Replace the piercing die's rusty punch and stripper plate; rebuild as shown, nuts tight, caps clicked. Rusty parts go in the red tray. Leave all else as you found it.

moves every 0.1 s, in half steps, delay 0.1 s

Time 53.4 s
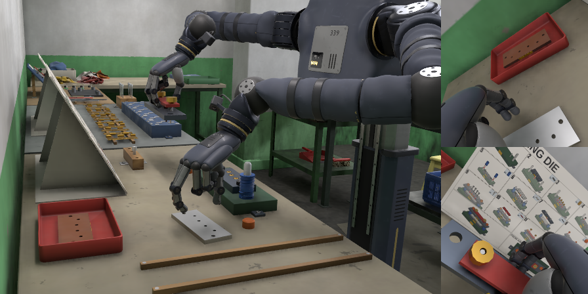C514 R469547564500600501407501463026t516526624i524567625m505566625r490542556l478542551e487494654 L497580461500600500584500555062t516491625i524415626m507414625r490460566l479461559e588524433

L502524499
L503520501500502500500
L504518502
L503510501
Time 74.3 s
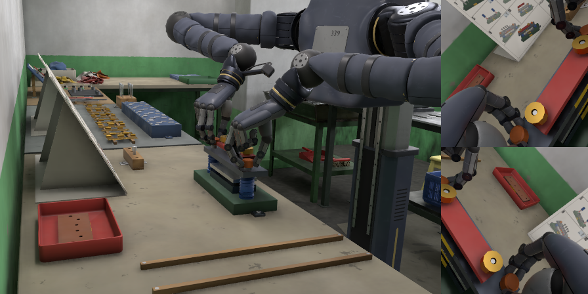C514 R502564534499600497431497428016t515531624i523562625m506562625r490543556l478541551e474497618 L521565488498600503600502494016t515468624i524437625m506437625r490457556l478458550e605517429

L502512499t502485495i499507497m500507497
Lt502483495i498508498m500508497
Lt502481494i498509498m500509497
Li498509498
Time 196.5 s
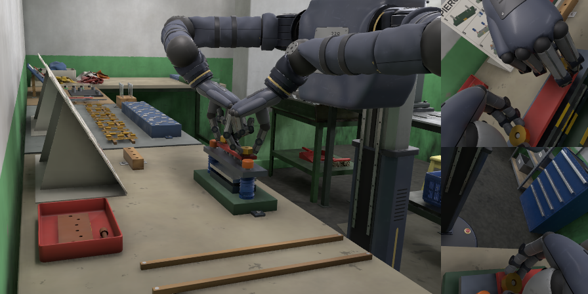C514 R509561526501600500597499478018t513530624i523562625m505564625r491541558l479540553e474501605 L520561498500600500600500490018t518471624i524437625m505440624r490459558l479460553e590504428

Ri498484494r499501499l500501499
R499500496498514501500 L502500503500512500500
R499500496499550503500 L502500503500542500500t499466485m500514494r499498499l500499499
R501498497500566500500r500501499e498480550 L502498503500556500500
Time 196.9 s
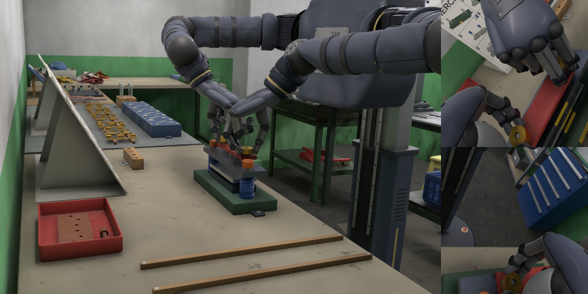C514 R509561526500600500595500469018t513530624i524562625m505564625r490542557l478542551e473501606 L520561498500600500598500482018t518471624i524437625m505440624r490458556l478459551e591503428

R501498497499542498500 L501498502501534502500
Lt497466485
hold
L499498503500502500500
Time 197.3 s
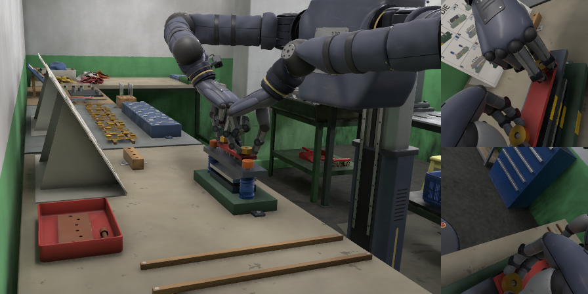C514 R509561526501600500584500446017t512530623i524561624m505564625r490542556l478542551e474498613 L520561498499600500593501462017t518470624i524437625m505440625r490457556l478458551e595501427

R498498497t509535484
hold
R498500497498512501500 Lt496479493i498512496m501508496
R498500497499536503500 Lt499496499i500502499m500502499
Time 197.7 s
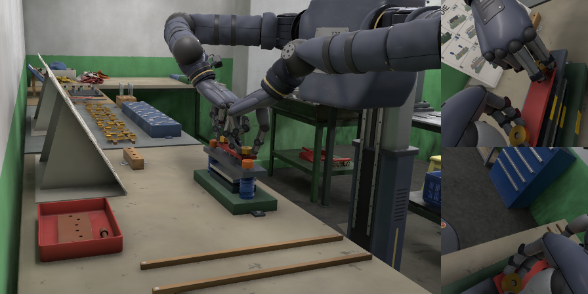C514 R509561526501600500584499445017t512530624i524561624m505564625r490542556l478542551e474498613 L520561498499600500592501462017t518471624i524437625m505440625r490457556l478458551e594501427

R498498497500546500500 Lt500501500i500499500m500499500
R498498497500530500500 Lt500502500i500497500m500498500
Rt511535484 Lt499503500i499497500m500497500
R498498497498502501500 L501498502t499505500i500494500m500492500r500501501l500501501
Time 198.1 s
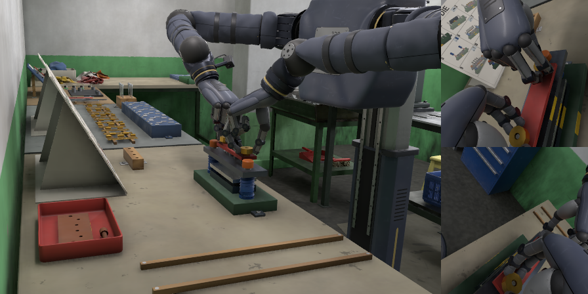C514 R509561526500600500569500427017t511530623i524560624m504564625r490542556l478542551e474496617 L520560498499600500592501461022t518474624i525435625m504438625r490457556l478458551e594501427

Lt498506500i499494500m501490500r500501502
L500500500499500498500t498503500m502492500r500502506l501502505
Lm502497500r500501504l501501504
R498498497 L502502496t498494500i500505500m501505500r500502508l501501507
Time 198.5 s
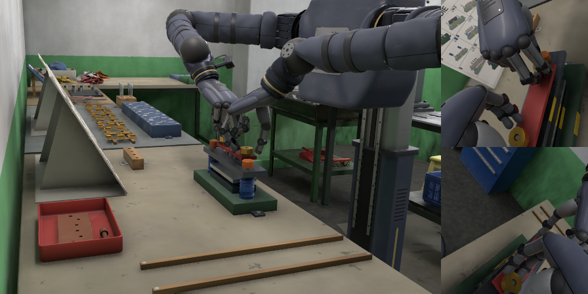C514 R509561526500600500568500427017t512531623i525561625m504564625r490542556l478542551e474496617 L520560499500600500592500461035t516479624i524429625m506428625r490459560l478460554e594501428

Rt512534484i496484493 L504502495500502500500t499495500m500505500
L502502496500504500500t499495500i500505500m500505500
Lt500496500i500505500m500505500
L500500500500502500500i500501500m500505500
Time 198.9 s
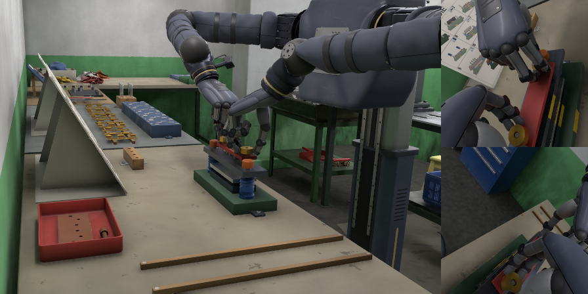C514 R509561526500600500569500427017t513531623i524561625m504564625r490542556l478542551e474496617 L520561498500600500591500459025t515473624i524434626m506433625r490460566l479461559e595501427

Lt500497501m500500499
L502502499500502500500t500496499i499504499m500503499
L502500499500506500500t502482494i498512497m500510496r500499498l500500498
L500500500500512500500t503472489i498517495m499516494r500500497
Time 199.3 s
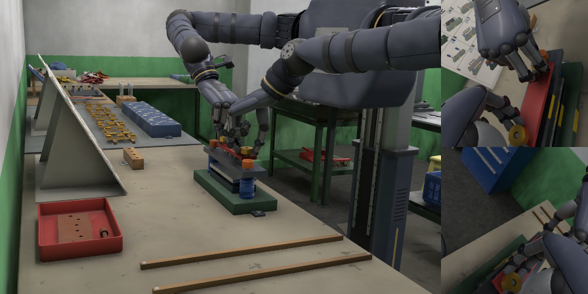C514 R509561526500600500569500427017t513531623i524561625m504564625r490542556l478542551e474496617 L520561498500600499591500458021t515471624i524435626m506434625r490460566l479461559e595501427

L500500500502520499500t503469486i497518493m499517492r500500497l501500497
L502500499502530499500r500500497e502484499
L502500499500544500500t502468486i497518494m500517493r500500497l501499498
R498498497500512500500 L500500500500554500500t501471488i498517494m500516494r500500497l501499498
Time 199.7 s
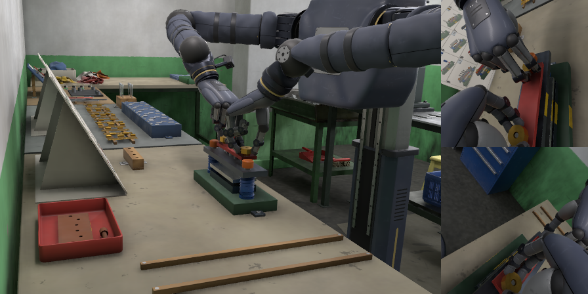C514 R509561526500600500569500427017t514531623i524561625m504564625r490542556l478542551e474496617 L520561498500600500581500441018t518469624i523436625m505436625r490460562l479461556e595499427

R498500497500536500500e502472511 L500500500500556500500t499471488i498518494r500500497l500500498
R498498497500544500500 L503498501501546502500t497467485i498520492m500515493l500500498
R499498498498526501500 Lt494466484i498521492r500499497l500500498
L504500502500508500500t492466484l500499498
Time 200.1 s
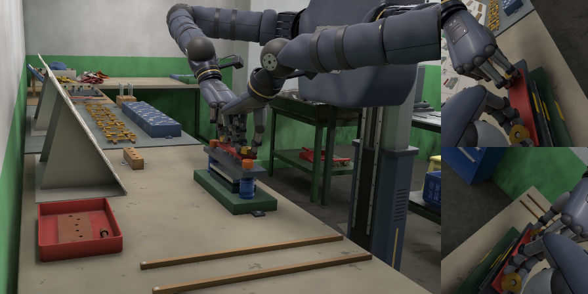C514 R509561526501600500552499414017t513531623i524561624m504564625r490542556l478542551e474492619 L520561498499600500556501417015t523468624i523436626m505439625r490460559l479460554e593498428

Ll500499498
hold
R496498498501514502500 Lt490467484r500499499l500499499
R496500498501540502500e503488505
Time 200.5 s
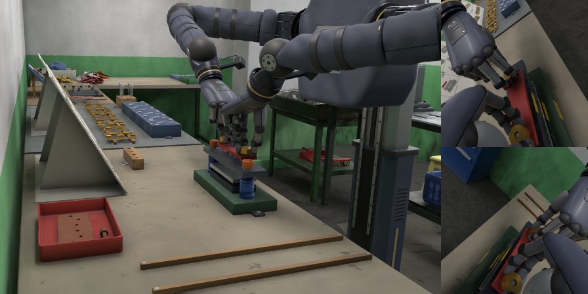C514 R509561526500600500550500413016t513531623i524561624m504564625r490542556l478542551e474491620 L520561498499600500555501416015t523468624i524437626m505439625r490459557l478459551e593498428

R496500498500548500500t511534485i496483493m502481491e502502511 Lt489467484i497520492r500499499
R494498499500528500500
Lt489467484m501515493r499499499
hold
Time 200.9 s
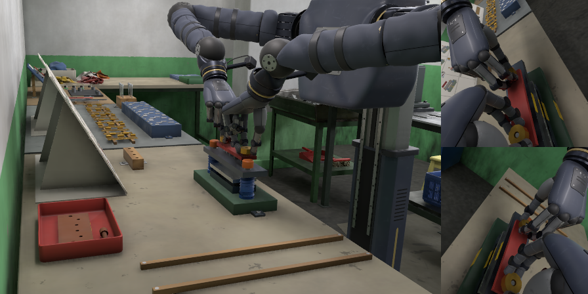C514 R509561526501600500529500404018t512530623i524561624m508564625r490542556l478542551e475490621 L520561498499600500555501417016t522468624i524437626m505438625r490458556l478458551e593499428

Lt488467484
R496500501501514502500t513535484m497481491
R497500502501540502500
R496500501500548500500
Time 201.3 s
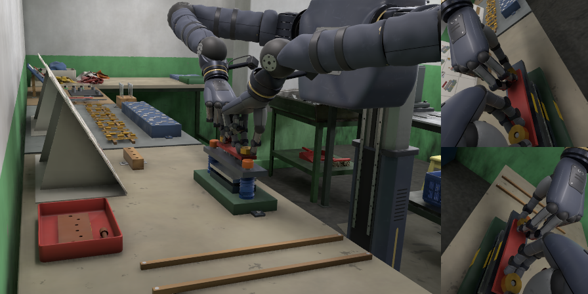C514 R509561526500600500521500402017t511530623i524561624m507564625r490542556l478542551e475490621 L520561498499600500555501417016t520468624i524437625m506438625r489457556l478458551e593499428

R494500499498528501500t516535484m499480490 Lt488467484i497519493
hold
R493500500501504502500
hold
